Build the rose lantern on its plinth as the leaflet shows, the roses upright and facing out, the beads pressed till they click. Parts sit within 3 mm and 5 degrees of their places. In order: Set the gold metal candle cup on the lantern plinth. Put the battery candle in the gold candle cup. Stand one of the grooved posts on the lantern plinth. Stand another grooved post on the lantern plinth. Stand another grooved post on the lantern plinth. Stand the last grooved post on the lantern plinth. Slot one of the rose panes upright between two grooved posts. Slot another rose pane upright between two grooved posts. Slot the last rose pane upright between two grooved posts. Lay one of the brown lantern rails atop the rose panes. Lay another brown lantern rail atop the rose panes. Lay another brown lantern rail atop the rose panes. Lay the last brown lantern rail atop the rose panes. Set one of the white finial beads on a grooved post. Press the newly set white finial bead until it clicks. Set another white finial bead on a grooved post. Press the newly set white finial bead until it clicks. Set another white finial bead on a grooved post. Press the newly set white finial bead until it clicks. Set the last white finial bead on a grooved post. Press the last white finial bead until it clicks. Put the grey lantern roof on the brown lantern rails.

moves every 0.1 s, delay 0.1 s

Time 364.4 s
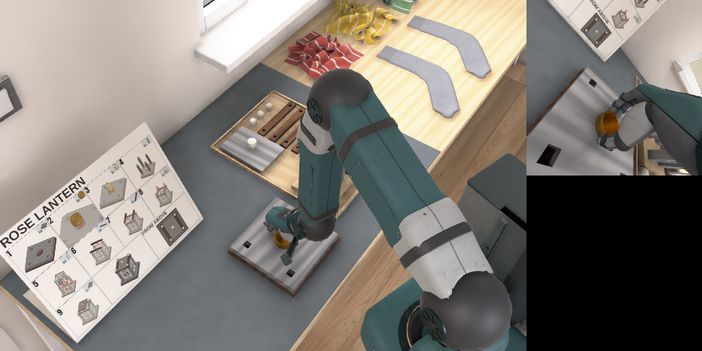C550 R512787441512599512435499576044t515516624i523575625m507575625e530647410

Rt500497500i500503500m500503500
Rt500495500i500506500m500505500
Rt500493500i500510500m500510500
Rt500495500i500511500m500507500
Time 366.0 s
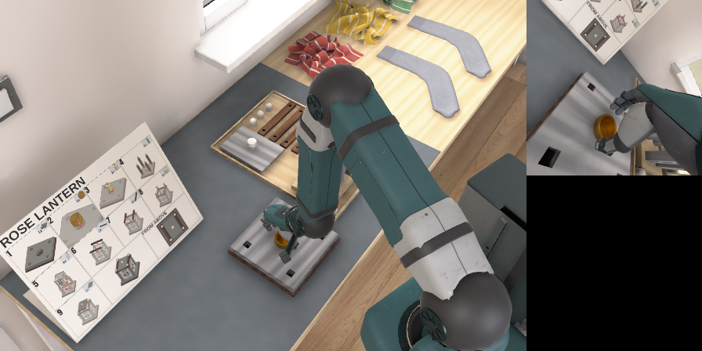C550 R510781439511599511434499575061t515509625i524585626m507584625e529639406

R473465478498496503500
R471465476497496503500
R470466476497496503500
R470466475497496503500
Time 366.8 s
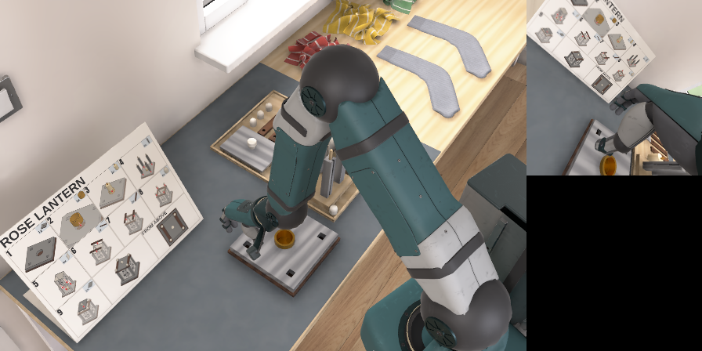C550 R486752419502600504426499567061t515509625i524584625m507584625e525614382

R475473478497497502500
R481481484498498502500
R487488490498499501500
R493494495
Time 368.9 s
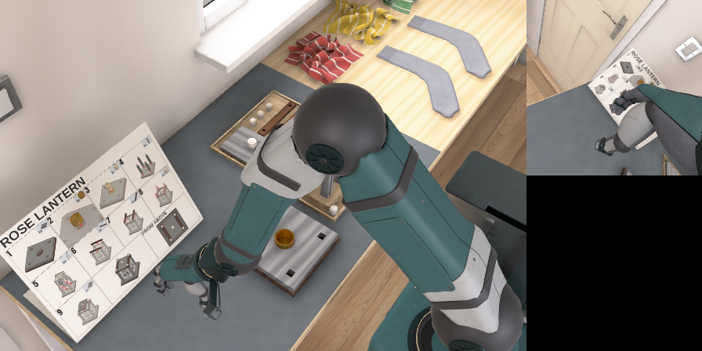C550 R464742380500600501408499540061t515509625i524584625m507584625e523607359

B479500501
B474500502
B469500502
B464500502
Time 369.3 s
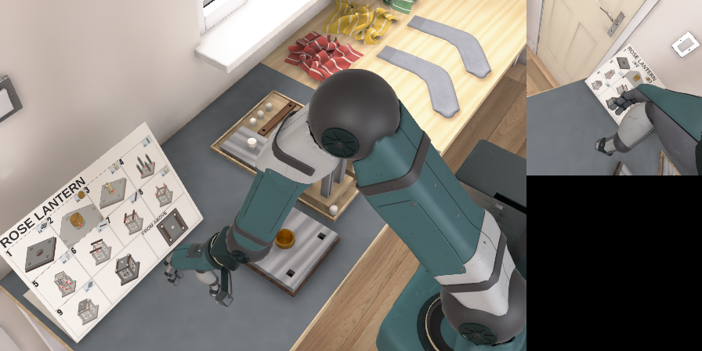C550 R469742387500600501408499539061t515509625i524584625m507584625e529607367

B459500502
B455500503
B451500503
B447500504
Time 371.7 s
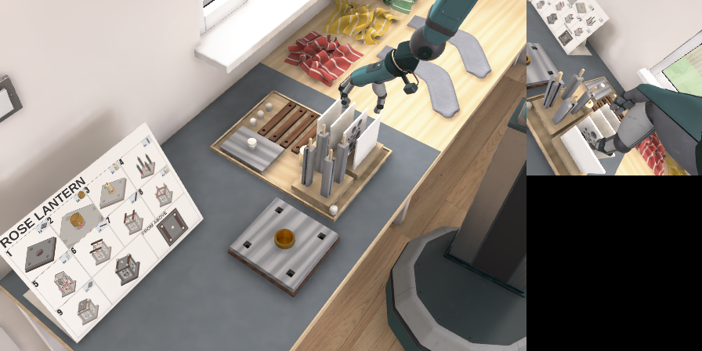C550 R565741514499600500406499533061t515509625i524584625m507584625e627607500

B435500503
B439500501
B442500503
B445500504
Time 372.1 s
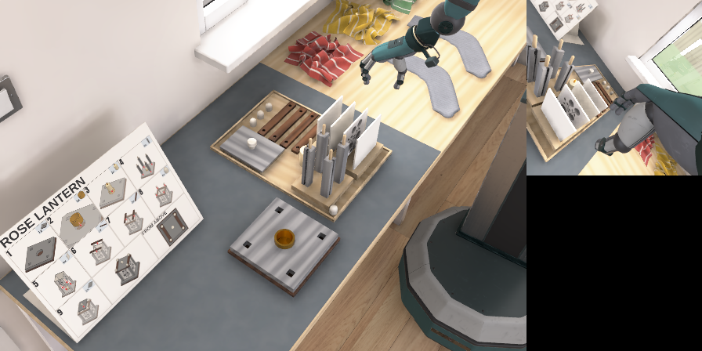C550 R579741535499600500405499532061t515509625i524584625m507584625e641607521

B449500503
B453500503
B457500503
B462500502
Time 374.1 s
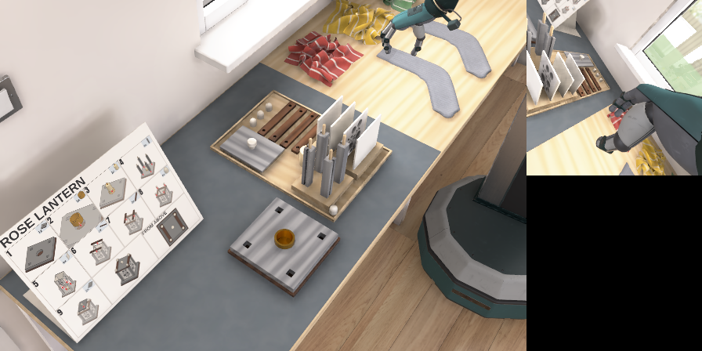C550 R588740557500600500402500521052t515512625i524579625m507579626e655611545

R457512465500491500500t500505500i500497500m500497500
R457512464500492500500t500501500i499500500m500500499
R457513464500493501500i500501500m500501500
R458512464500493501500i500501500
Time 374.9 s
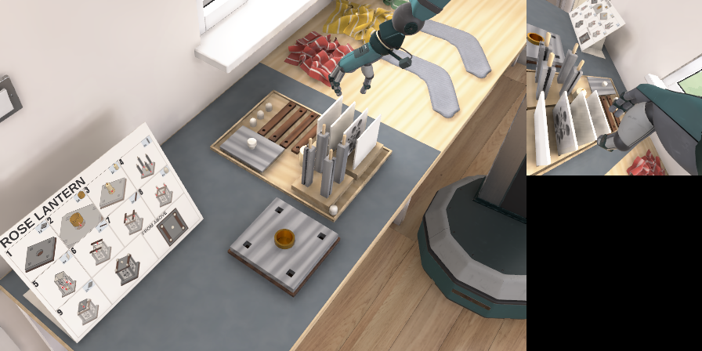C550 R552751528500600500400500498048t515515625i524578625m507579625e637633532

R458512465500495501500
R459513466499495501500
R461515468500496501500
R471522477500497501500
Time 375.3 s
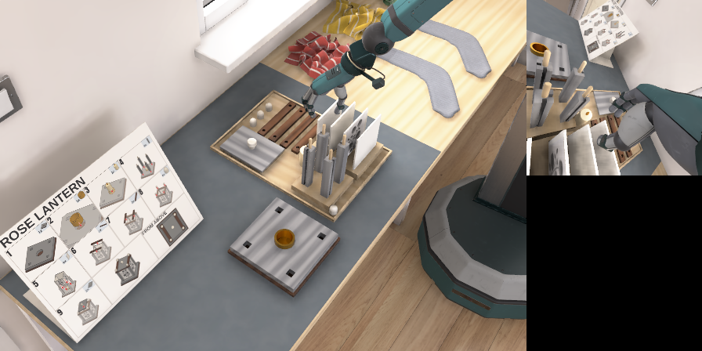C550 R535756514501600500400501491048t515515625i524578625m507579625e630650526

R483529485
R492534494
R497534498500500501500
R500528500
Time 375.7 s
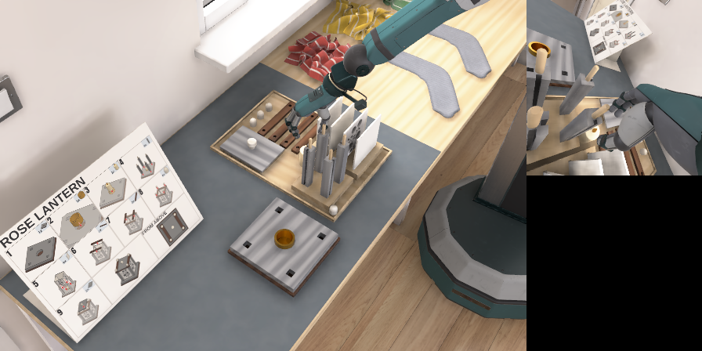C550 R529768508501600500401501488048t515515625i524578625m507579625e628666524

R501519500
R500510500
hold
hold
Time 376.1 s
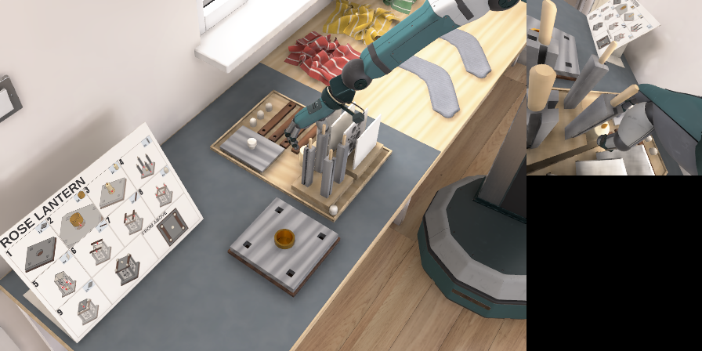C550 R529775508500600500401500488048t515515625i524578625m507579625e627670524

R501500500
hold
hold
R500502500
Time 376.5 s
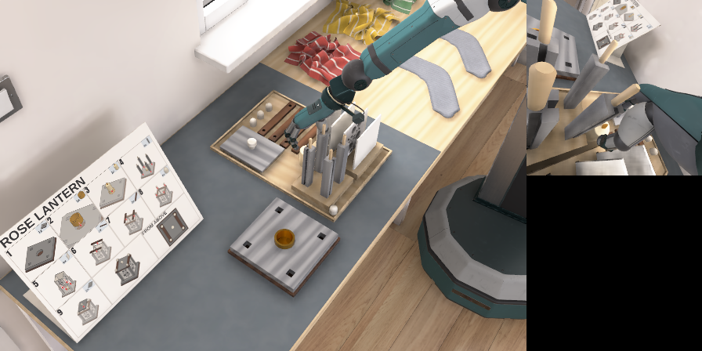C550 R529775508500600500401500488048t515515625i524578625m507579625e627670524

R500506500
R501512500
R501516499500500501500
R500515499
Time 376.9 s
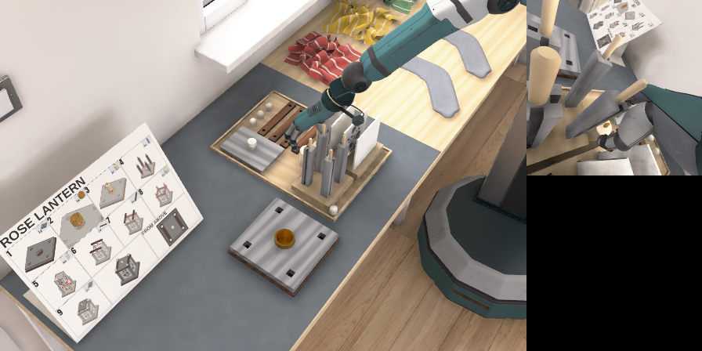C550 R529779508500600500401500488048t515515625i524578625m507579625e627674524

R501514500t500505500i500495500m500495500
R500510500
R500508500t500505500i500495500m500495500
R500504500t500505500i500495500m500495500
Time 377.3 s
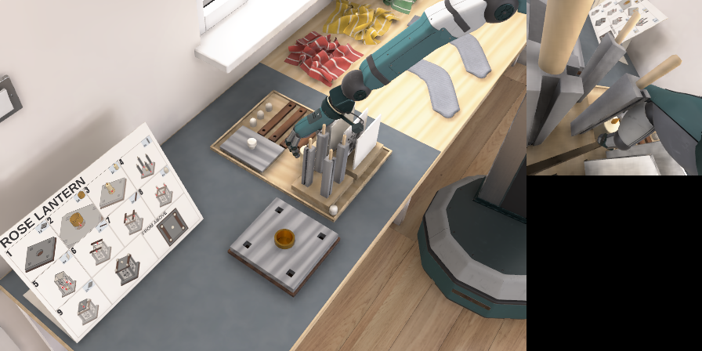C550 R529784508500600500401500488040t515519625i524574625m507574625e628679524

Rt500504500i500495500m500495500
Rt500505500i500495500m500494500
Rt500501500i500499500m500499500
Rt500506499i500498500m500498499
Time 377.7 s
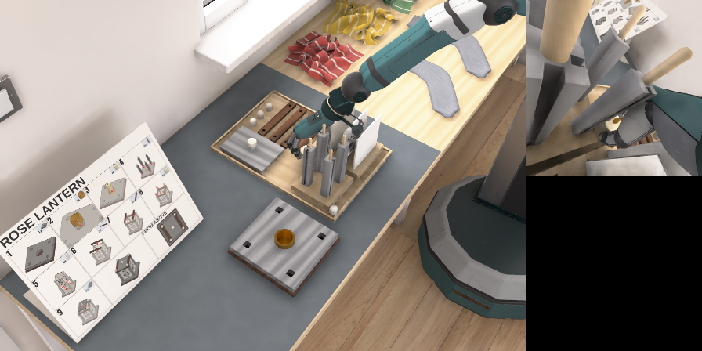C550 R529785508499600500401499488033t515521625i524569626m507570626e628679524

Rt500512497i499496499m500496498
Rt501515496i499494498m500494497
Rt501513497m500493498
Rt501514497i499492498m499492498
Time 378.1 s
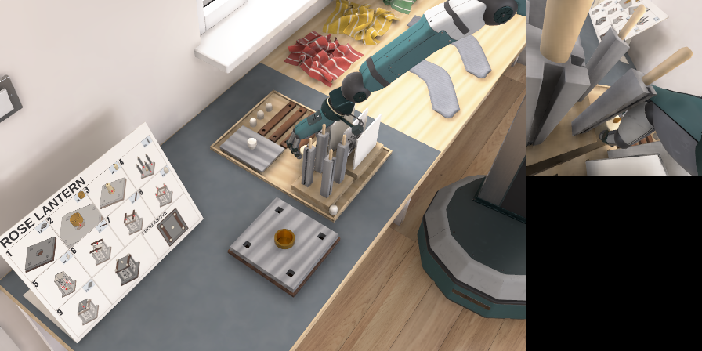C550 R529785508499600500401499488031t515524624i524570625m507570625e628679524

hold
R500499500
R500494500
R500486500
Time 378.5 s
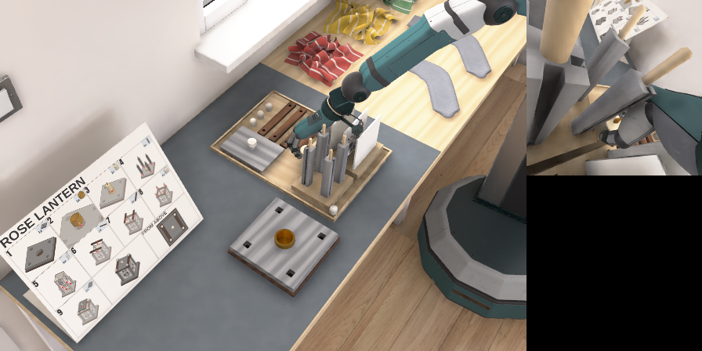C550 R529784508499600500401499488031t515524624i524569625m506570625e627678524

R500472500
R500460500
R500451500
R500448500500500499500
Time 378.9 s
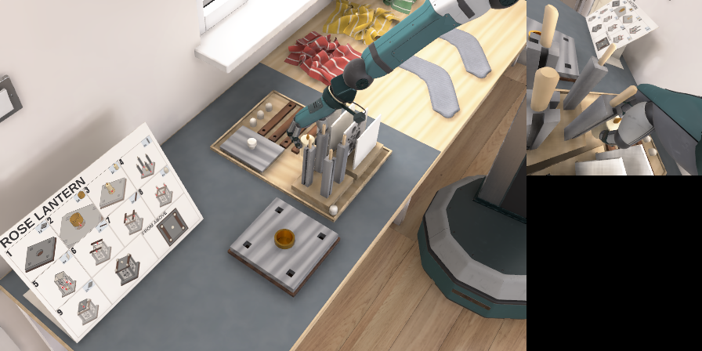C550 R529769508499600500401499488031t515523624i524569625m506570625e628664524

R500446500
R500445499
R501446496
R504449491500499499500
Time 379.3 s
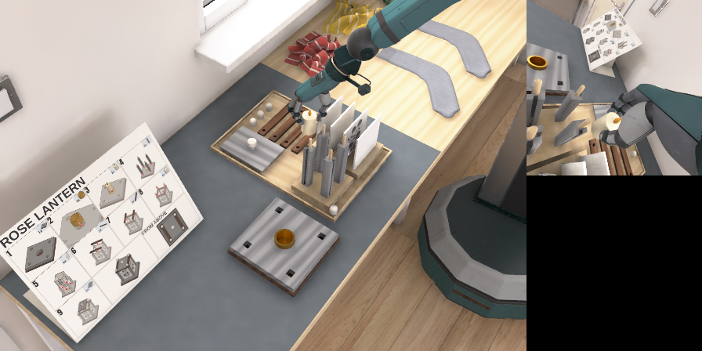C550 R529746508499600500401499488031t515523624i524569625m506570625e632647524

R508457478500496500500
R513468465500494500500
R517482455500493499500
R518493450500492499500
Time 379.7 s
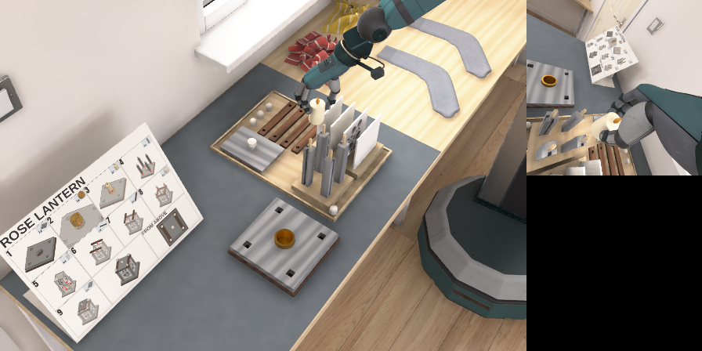C550 R534732495499600500402499481031t515524624i524569625m506570625e637636519

R519499449500491500500
R519499448500491500500
R520500448500491500500
R520500447500491500500
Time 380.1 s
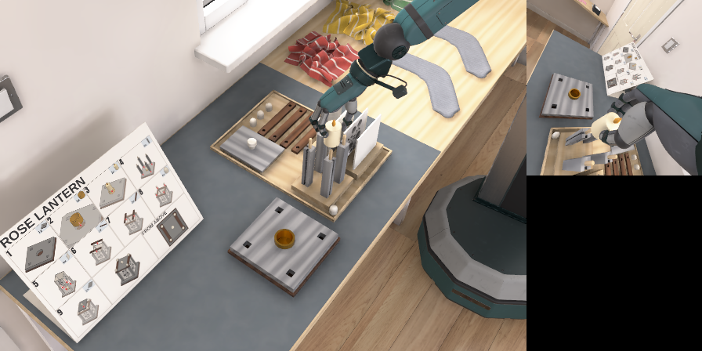C550 R542732474499600500405499468031t515523624i524569625m506570625e640634510

R520504448500492500500
R519508451500492500500
R515517460500494500500
R511525471500496500500
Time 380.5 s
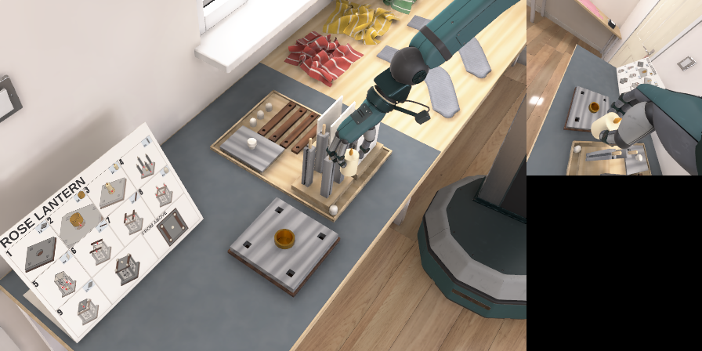C550 R550736455499600500409500458031t515523624i524569625m506570625e642636502

R506531483500498500500
R504534490500499500500t500514497
R502535495
R501536498
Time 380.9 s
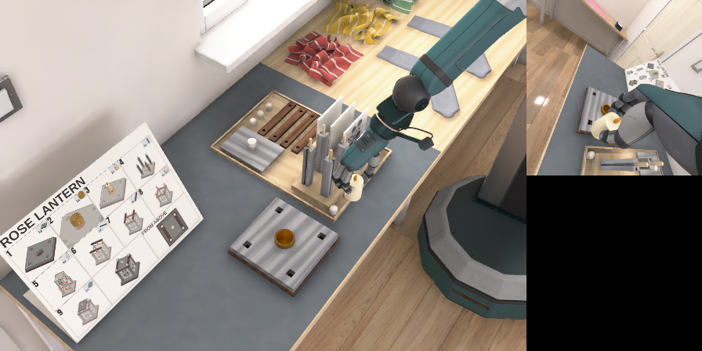C550 R552750450500600500410500456031t515523624i524569625m506570625e640645498

R500536500
R500536500
R500535500
R501534500
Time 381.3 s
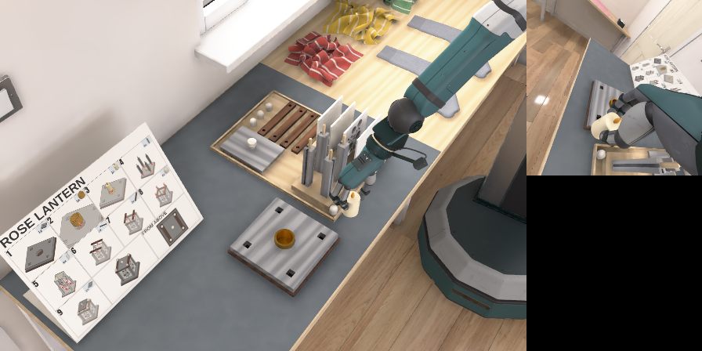C550 R552765450500600500410500456031t515523624i524569625m506570625e637656497

R501527500
R500518500
R500509500
hold
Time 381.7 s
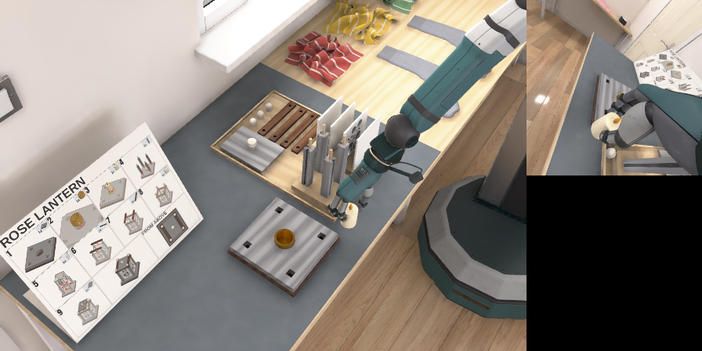C550 R552773450500600500410500456031t515523624i524569625m506570625e636664496

hold
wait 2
R500500500500500500500
B508500493
B521500481
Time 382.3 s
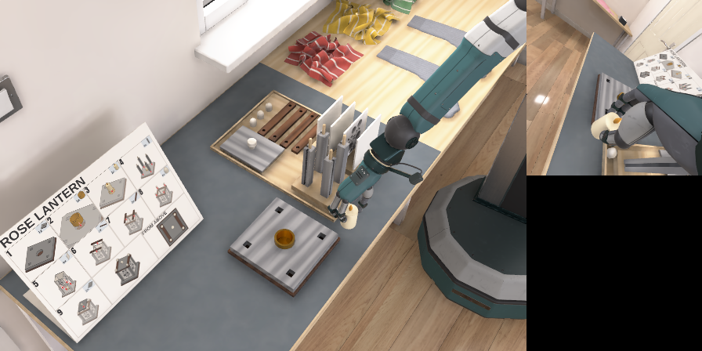C550 R551773450500600500410500456031t515523624i524569625m506570625e635664496

R498501500 B537499467
B549498456
B557497450
B559497449
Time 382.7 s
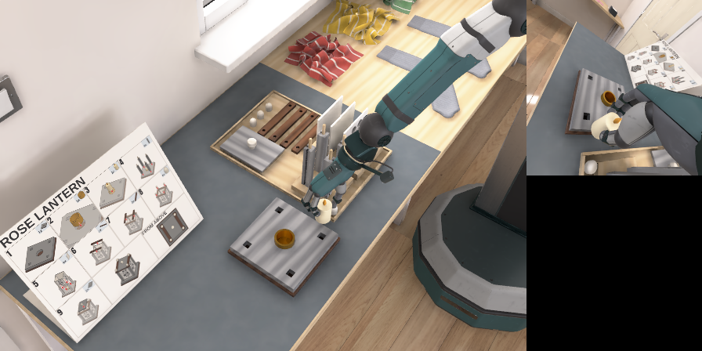C550 R530773456500600500406500467031t515523624i524569625m506570625e619664491

R500500501 B557497451
B550498457
R500499501 B538499467
B523499480
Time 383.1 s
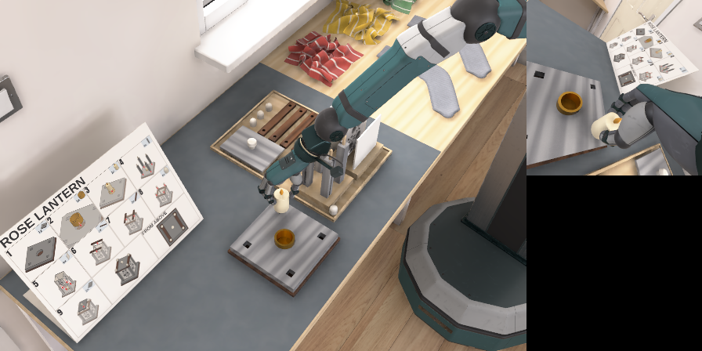C550 R507774463500600500402500479031t515523624i524569625m506570625e601663487

R502498500
hold
hold
hold
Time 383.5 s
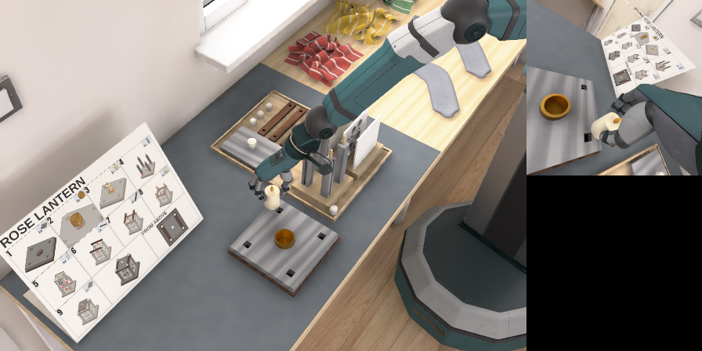C550 R505773464500600500402500480031t515523624i524569625m506570625e599664487

hold
hold
hold
R502499494500499500500
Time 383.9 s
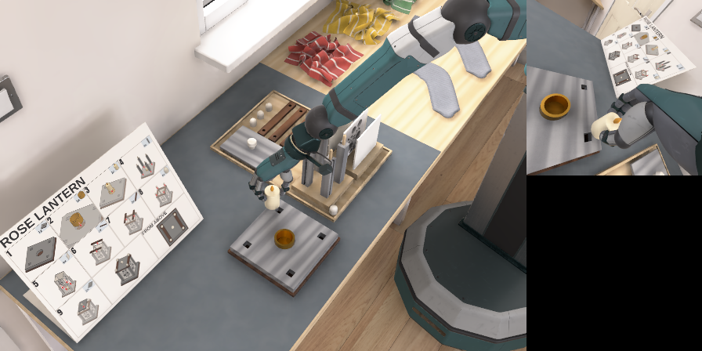C550 R505773464500600500402500480031t515523624i524569625m506570625e599664487

R504498485500497500500
R509496472500495500500
R513495461500493500500
R514496457501492500500
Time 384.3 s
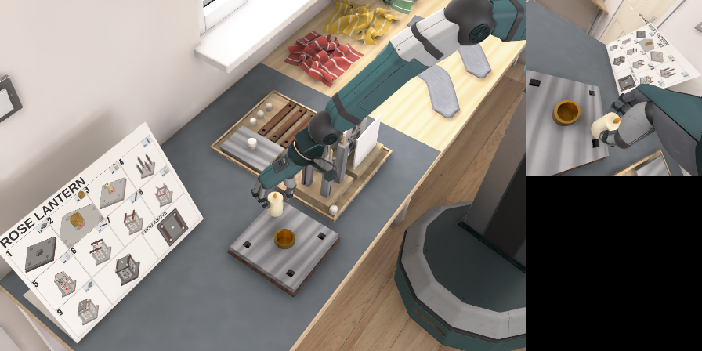C550 R509772454500600500403500474031t515523624i524569625m506570625e600662482

R513498459501492500500
R509503470500495500500
R505506482500497500500
R503505492
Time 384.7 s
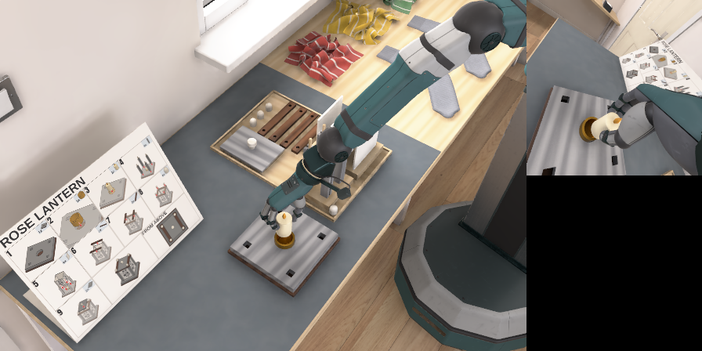C550 R513773442500600501406500466031t515523624i524569625m506570625e602662476

hold
hold
hold
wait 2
R499502499
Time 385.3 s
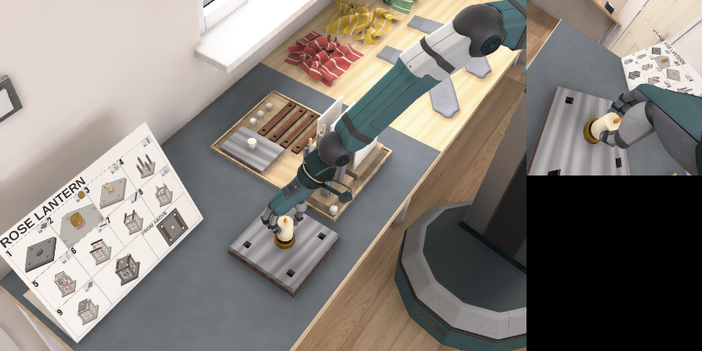C550 R513773441500600501406500466031t515523624i524569625m506570625e602663476

R499504498
R499506499500500501500
R500507500
R500509500
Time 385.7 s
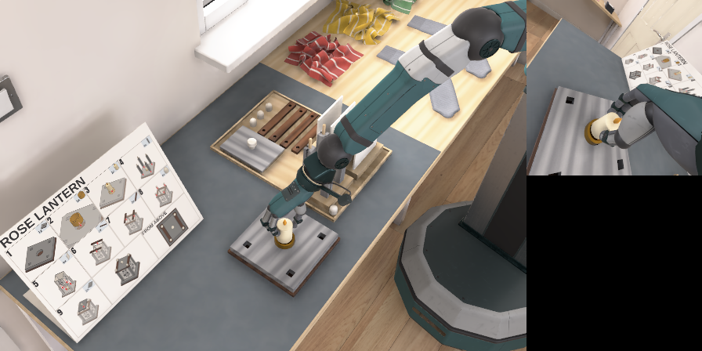C550 R513775440499600501406499466031t515523624i524569625m506570625e602665476

R500510500
R500511500
R500511500500500500500
R501510500
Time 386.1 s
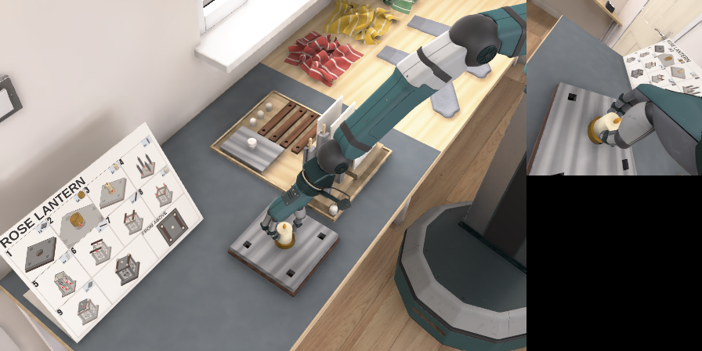C550 R513780440499600501406499466031t515523624i524569625m506570625e601669475

R500508500
hold
hold
hold
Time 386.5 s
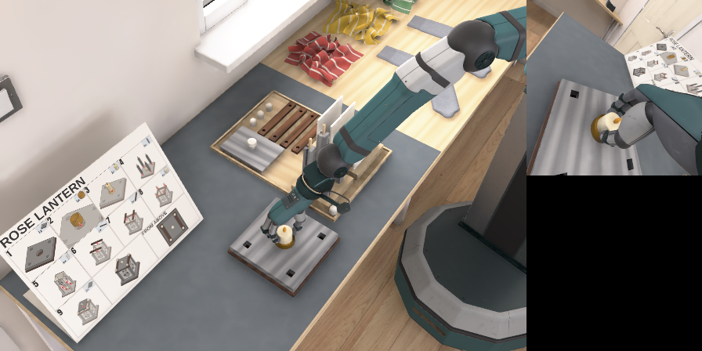C550 R513782440499600501406499466033t515522625i524570625m506570626e601671475

Rt500510498i499495499m501494498
Rt500503500i500498500m500498500
Rt500499500i500501500m500501500
Rt500497500i500503500m499503500
R500501500t500496500i500505500m500505500
Rt500493500i500508500m500508500
Rt500495500i500506500
Rm500503500
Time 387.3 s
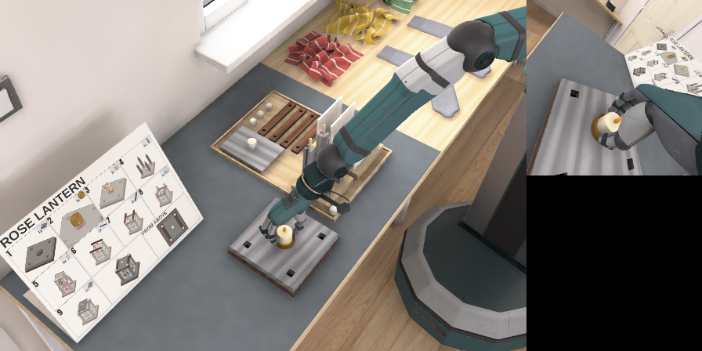C550 R513782440499600501406499466047t515516625i524577625m506578626e601672475

hold
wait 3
R500494500
R500486500
R500473500
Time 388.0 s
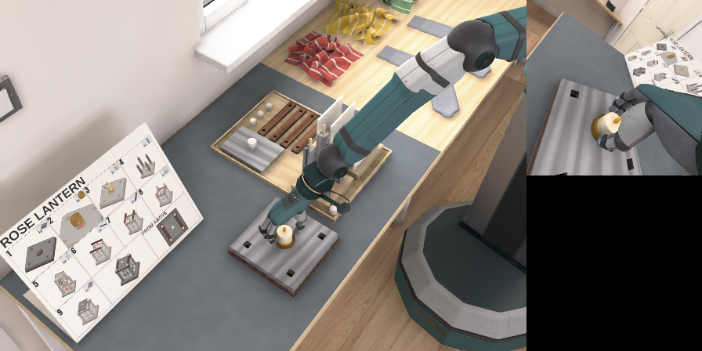C550 R512781440499600501406499466048t515515625i524578625m506578626e601669475

R501462500
R502453502501499500500
R504449504502498501500t500506500i500495500m500494500
R507448508503496502500
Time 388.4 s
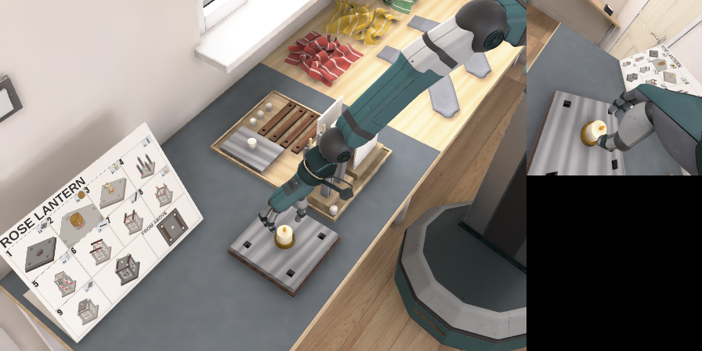C550 R513764441498600501406499465048t515515625i524578625m506578626e604652476

R511451512505494504500t500506500i500495500m501494500
R516459519507491506500t500501500i501500500m501499500
R520470523510489507500t500505499i500498500m500497499
R522483526511488508500t500502500i500497500m500498500
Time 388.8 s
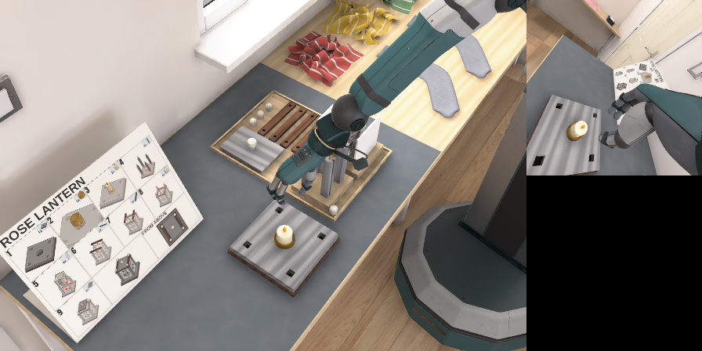C550 R518745447490599508411494455037t515521625i524573625m507572626e610633480

R522493526511488508500t500504499i500497500m500497499
R522499526512488508500t500499500i499500500m500500501
R522500526512488508500t500499500i500499500m500501500
R523501527512489508500m500501500
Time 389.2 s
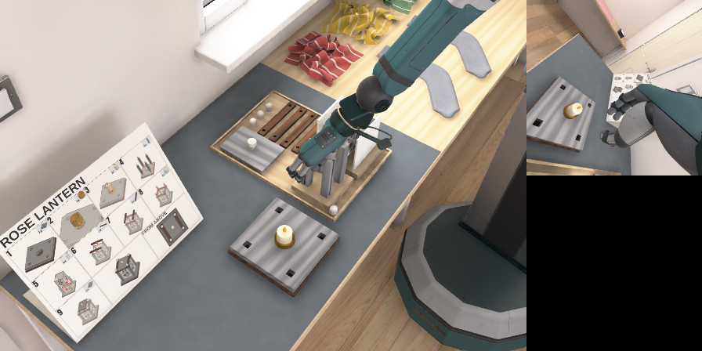C550 R527742458475594521421493439032t515524624i523571625m507570626e615625484

R523502527512490508500i500499500
R522503527513490508500
R521504526513490508500
R519505523512492507500
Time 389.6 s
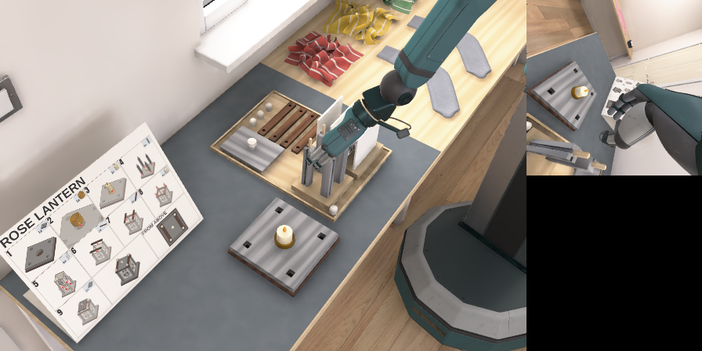C550 R535743470459586532432495427032t515523624i523570625m507571625e617620488

R516507520510494506500
R511509514507496504500
R506510509504498502500
R502507504
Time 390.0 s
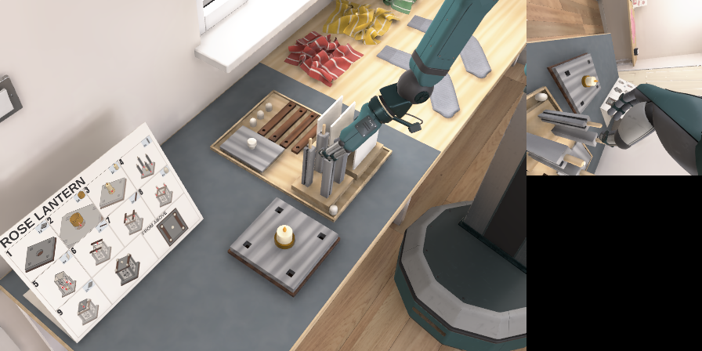C550 R541745477450578538439499421032t515523624i523570625m507571625e616621489

hold
R500500501
hold
hold
R500504500
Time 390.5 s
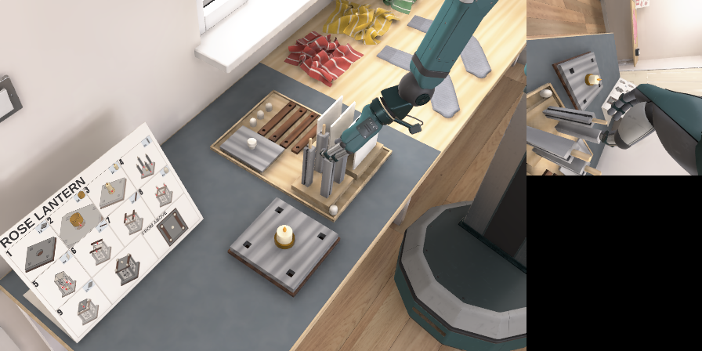C550 R541747478450577539439500421032t515523624i523570625m507571625e615622489

R500509500
R499517500
R499523500
R499525500
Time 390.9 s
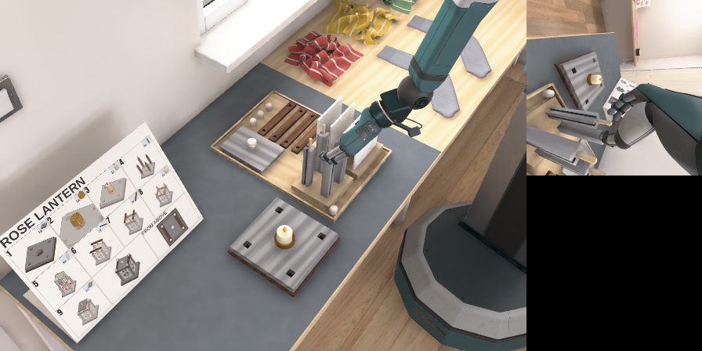C550 R541752478450577539439500421032t515523624i523570625m507571625e612627488

R500522500t500504500i500495500m500495500
R501517499
R501511499t500504500i500495500m500495500
R501506500t500504500i500495500m500495500
